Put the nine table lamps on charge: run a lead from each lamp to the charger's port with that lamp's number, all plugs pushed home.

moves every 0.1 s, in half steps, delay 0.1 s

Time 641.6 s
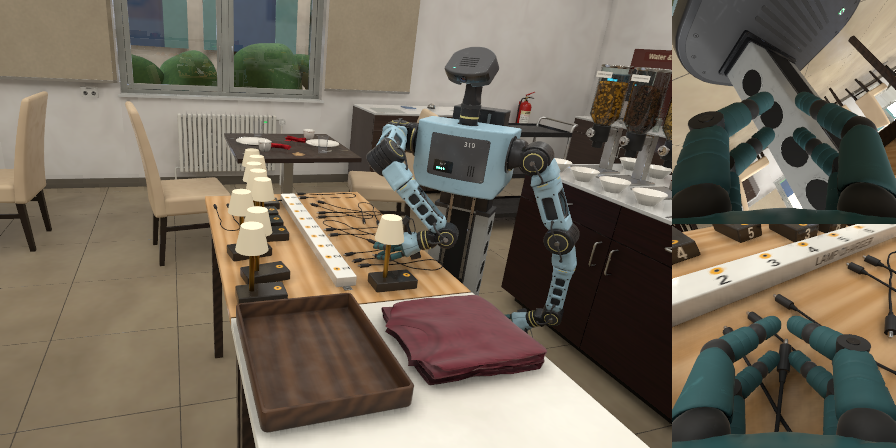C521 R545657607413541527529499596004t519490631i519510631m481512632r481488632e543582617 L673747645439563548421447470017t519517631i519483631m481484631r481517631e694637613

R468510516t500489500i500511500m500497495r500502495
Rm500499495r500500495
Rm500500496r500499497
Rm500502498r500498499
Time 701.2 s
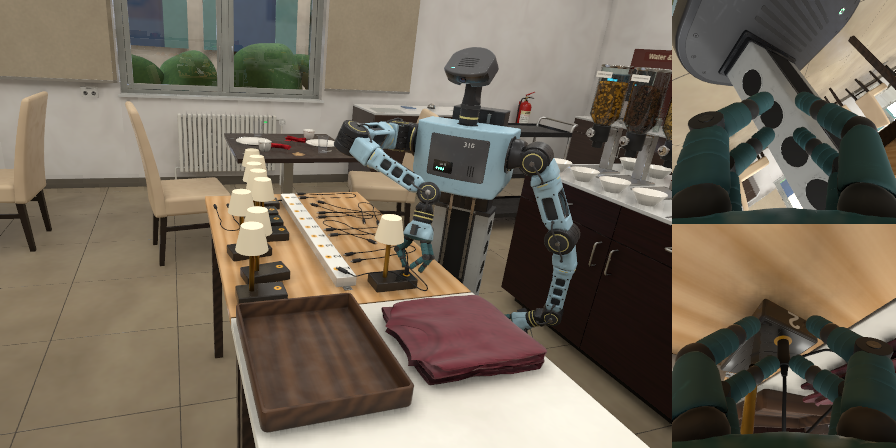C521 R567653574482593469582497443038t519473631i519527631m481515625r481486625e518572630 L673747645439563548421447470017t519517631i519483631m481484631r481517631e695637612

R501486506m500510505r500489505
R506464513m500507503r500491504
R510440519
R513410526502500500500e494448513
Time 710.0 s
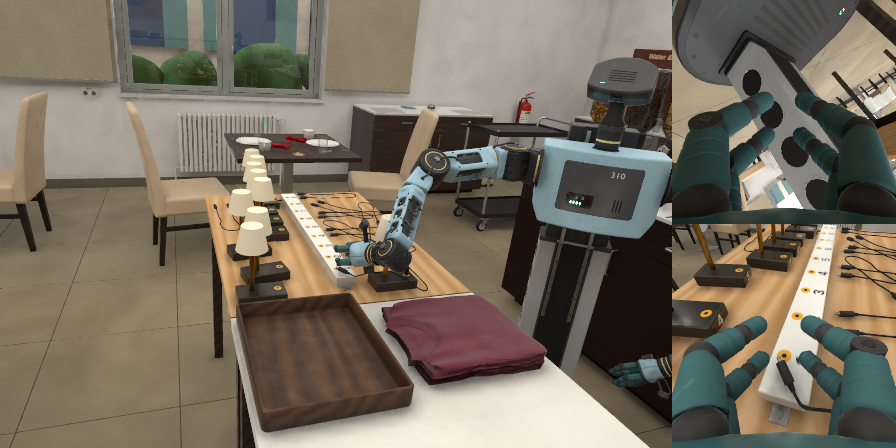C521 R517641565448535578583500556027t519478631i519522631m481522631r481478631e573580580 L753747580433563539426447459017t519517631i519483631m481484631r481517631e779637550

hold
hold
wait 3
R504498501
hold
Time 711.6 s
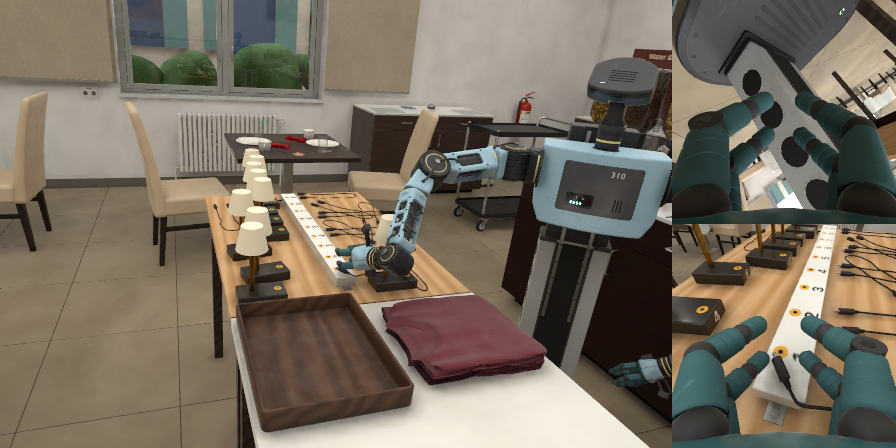C521 R518646565447533578582500557027t519478631i519522631m481522631r481478631e574583579 L753747580433563539426447459017t519517631i519483631m481484631r481517631e779637550

R502536498
R502526500
R502516500
hold
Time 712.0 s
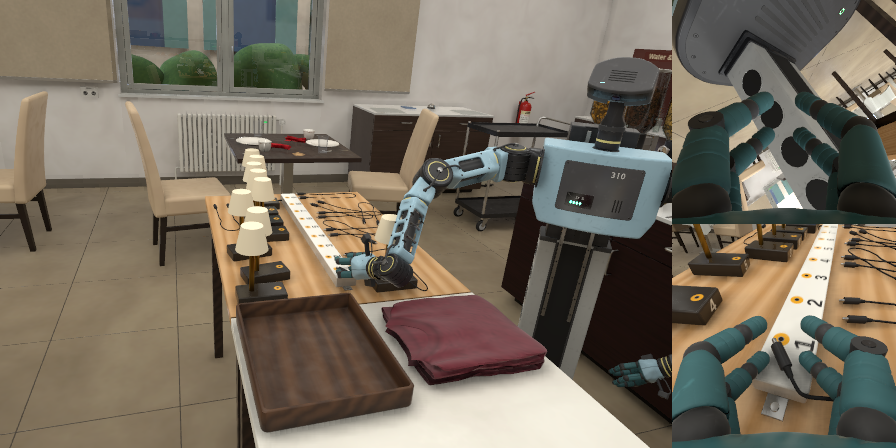C521 R518651565446533578582500557027t519478631i519522631m481522631r481478631e575586577 L753747580433563539426447459017t519517631i519483631m481484631r481517631e779637550

R502502502
Rt500505500i500495500m500494500r500505500
hold
Rt500505500i500495500r500505500
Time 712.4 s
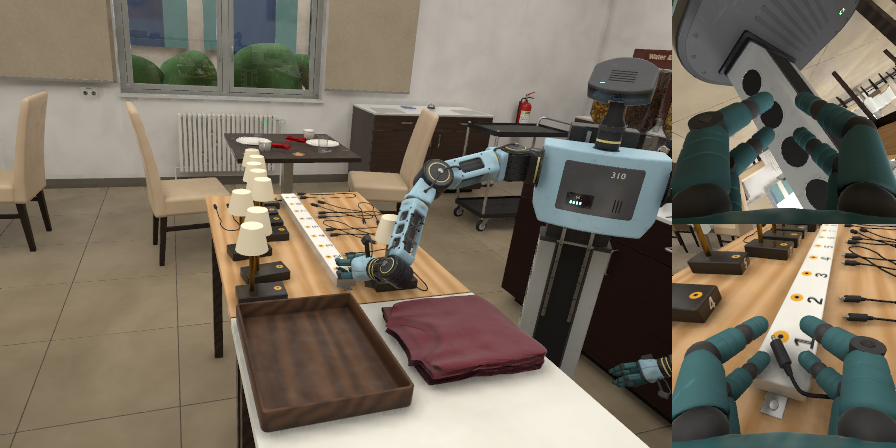C521 R518651565446533578582500557021t519482631i519519631m481519632r481481631e575586576 L753747580433563539426447459017t519517631i519483631m481484631r481517631e779637550

Rt500505500i500495500m500494500r500505500
Rt500505500i500495500m500494500r500505500
Rt500505500i500495500m500494499r500505500
R500500502500500500500t500505500i500495500m500493499r500506500
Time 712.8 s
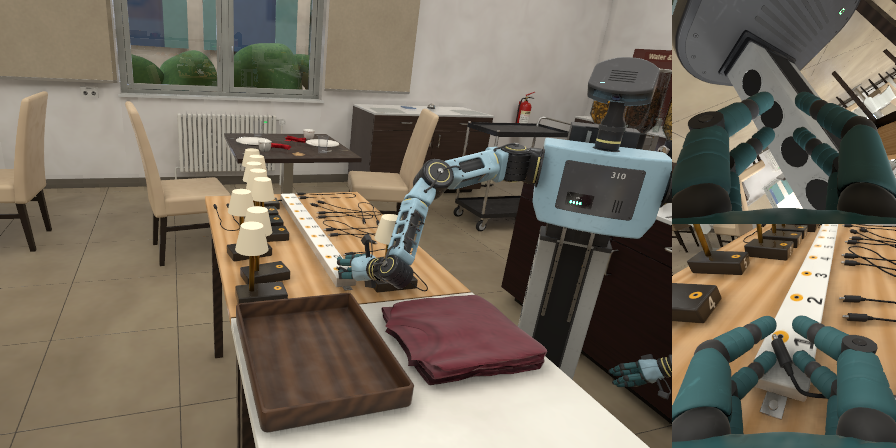C521 R518651565446533578582500557009t519488631i519513631m481515632r481486631e575586576 L753747580433563539426447459017t519517631i519483631m481484631r481517631e779637550

Rt500505500i500495500m500496499r500506500
Rt500505500i500495500m500498499r500501499
Rt500505500i500495500r500500499
R500498502t500498500i500501500m500495499r500503499
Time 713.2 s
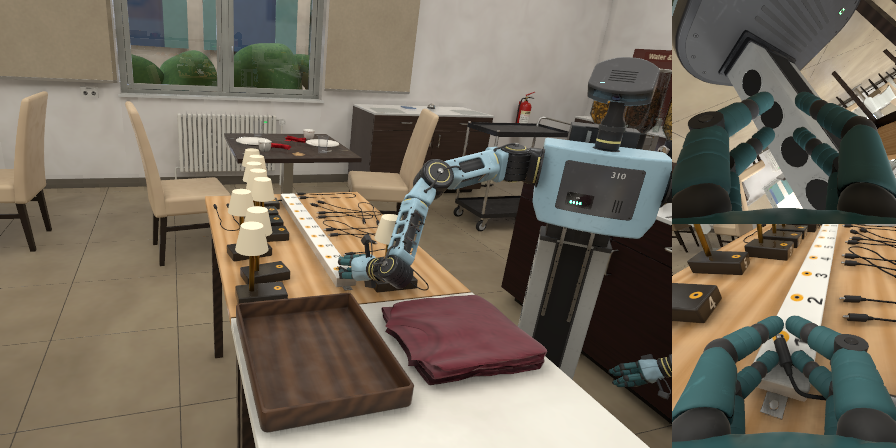C521 R518651565446533578582500557000t519493631i519508631m481514632r481487632e575586576 L753747580433563539426447459017t519517631i519483631m481484631r481517631e779637550

R502488502m500494499r500504499
R502474502m500494499r500505499
R502456502m500494499
R502444502m500493498r500506498
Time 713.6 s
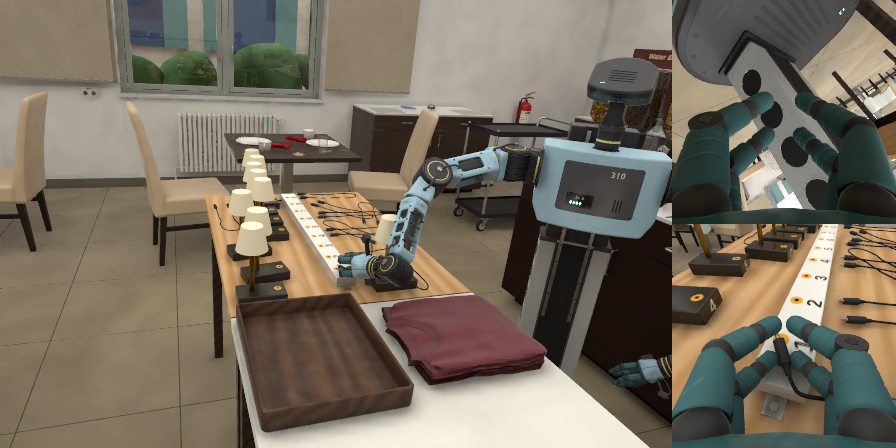C521 R518648565446533578582500557003t519490631i519510631m481513632r481487632e574584578 L753747580433563539426447459017t519517631i519483631m481484631r481517631e779637550

R502454502r500507498
Rm500493498r500508498
R500488502m500492498
Rm500492497r500509497
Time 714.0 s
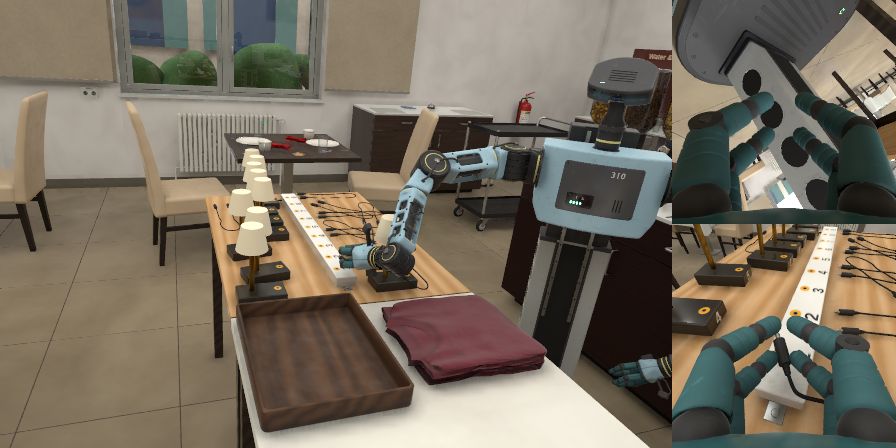C521 R518643565446533577582500557003t519490631i519510631m481513632r481487632e573581580 L753747580433563539426447459017t519517631i519483631m481484631r481517631e779637550

Rm500491497
Rr500510496
Rm500491496
R502498500m500490496r500511496
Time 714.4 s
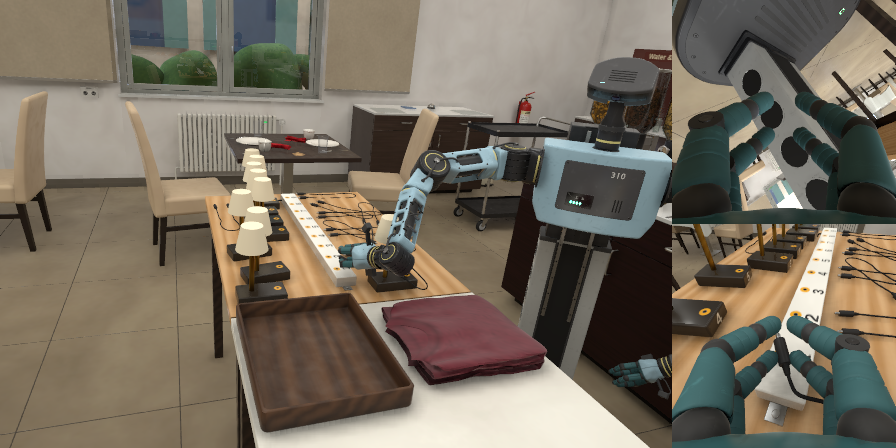C521 R518643565446533578582500557004t519490631i519510631m481512632r481487632e573581580 L753747580433563539426447459017t519517631i519483631m481484631r481517631e779637550

R500490498493504495500
R496484498485508490500m500490496r500512495
R494478499476512485500m500489495
R492478503470514480500r500513494
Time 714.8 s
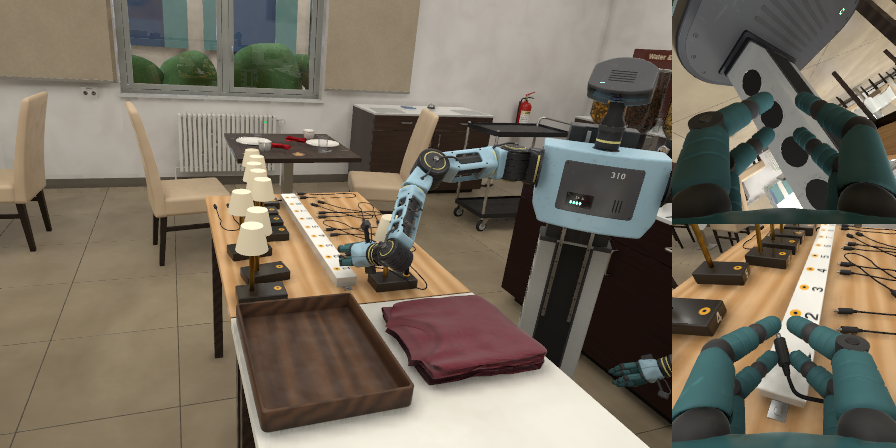C521 R517641564450540577584500554004t519490631i519510631m481512632r481487632e572580582 L753747580433563539426447459017t519517631i519483631m481484631r481517631e779637550

R491480509465516477500
R490484513461518477500m500488495r500513494
R488486519461518477500r500514494
R487488523459518476500m500487494
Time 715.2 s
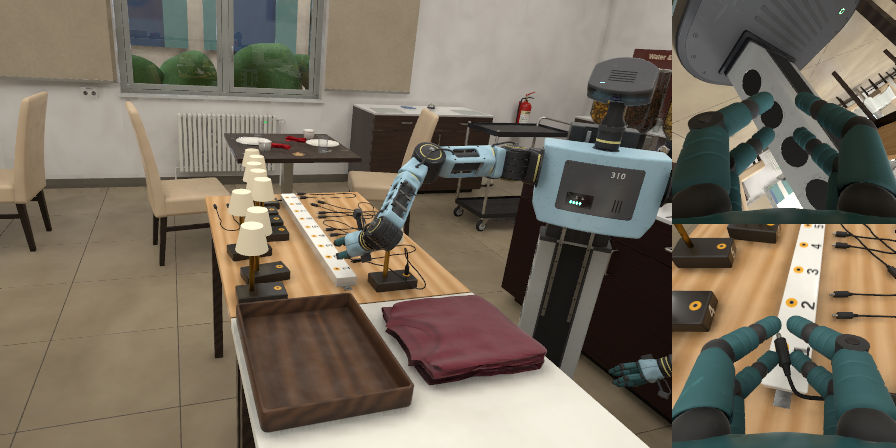C521 R516639566464560571589499546004t519490631i519510631m481512632r481488632e571577589 L753747580433563539426447459017t519517631i519483631m481484631r481517631e779637550

R486490526459520476500
R486492530458520478500m500486494r500515493
R486494532458520480500
R485498536458520480500
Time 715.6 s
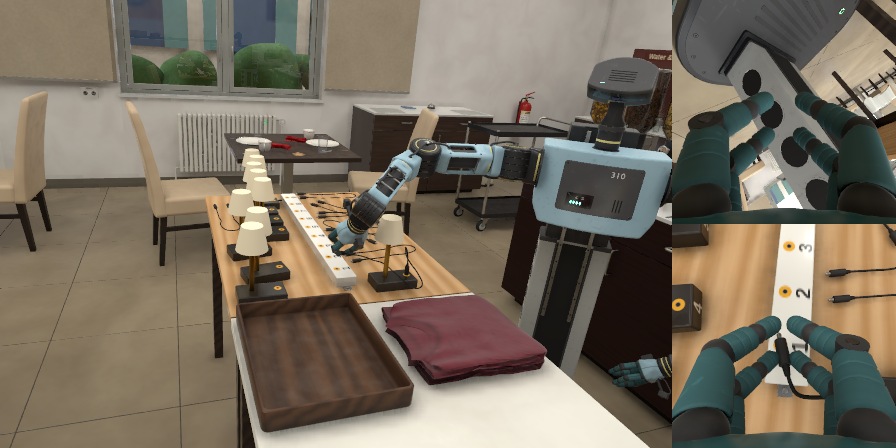C521 R514638570479578558593498537004t519490631i519510631m481512631r481488632e569575597 L753747580433563539426447459017t519517631i519483631m481484631r481517631e779637550

R485498538458522482500m500485494r500516493
R485500540458522482500
R487502541458524482500m500484494
R486504543458522484500r500517492
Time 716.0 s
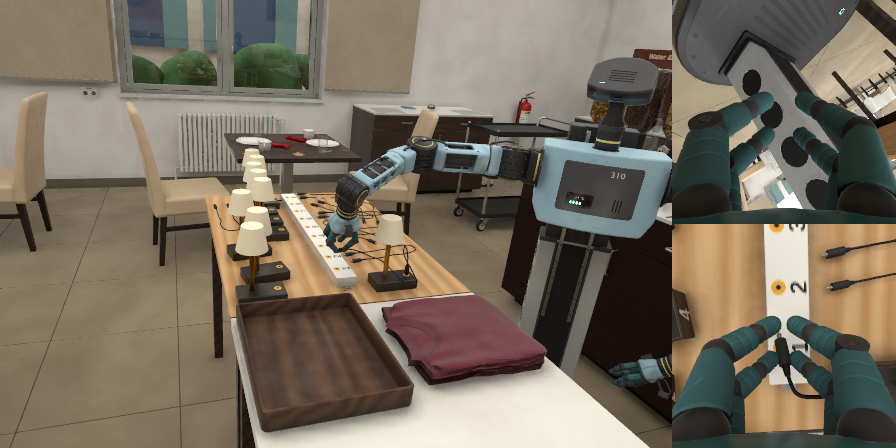C521 R512639575494591540596495526004t519490631i519510631m481512632r481488632e569575606 L753747580433563539426447459017t519517631i519483631m481484631r481517631e779637550

R486504543458524484500m500484493
R489506541457524486500m500483493
R489506541457524486500r500518492
R489508539457524488500m500482492
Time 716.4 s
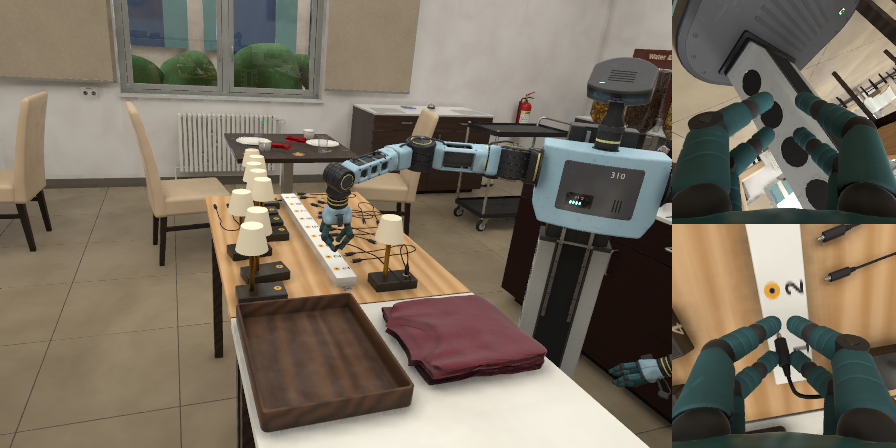C521 R510640581505598518599492515004t519490631i519510631m481512632r481488632e570576613 L753747580433563539426447459017t519517631i519483631m481484631r481517631e779637550

R491508539457524488500
R491510537457524490500r500519491
R491508535457524490500
R492508533455522490500m500481492
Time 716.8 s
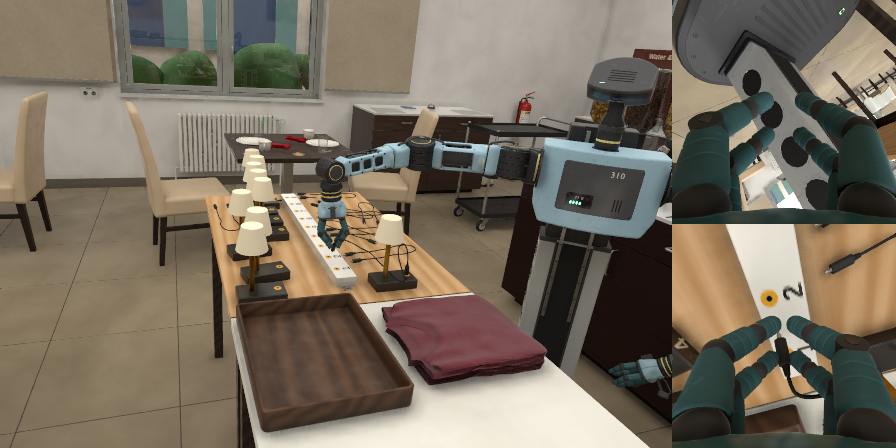C521 R508642587512599494599488504004t519490631i519510631m481512632r481488632e572577619 L753747580433563539426447459017t519517631i519483631m481484631r481517631e779637550

R492506529455522490500m500481491r500520491
R494506529457522492500
R495502526459522493500m500480491r500520490
R495500526463520491500r500521490
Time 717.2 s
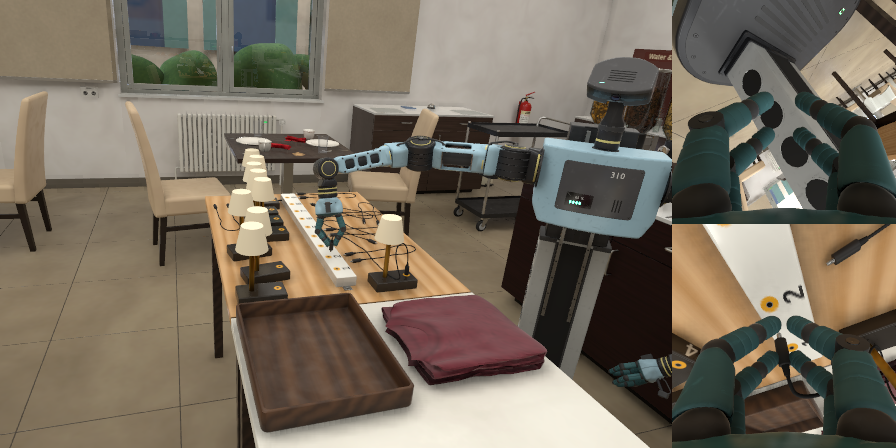C521 R507644591515594469598483496004t519490631i519510631m481512632r481488632e573578623 L753747580433563539426447459017t519517631i519483631m481484631r481517631e779637550

R495498522469518490500
R494496517477514493500m500480490
R494496511484508496500r500522489
Rm500479490
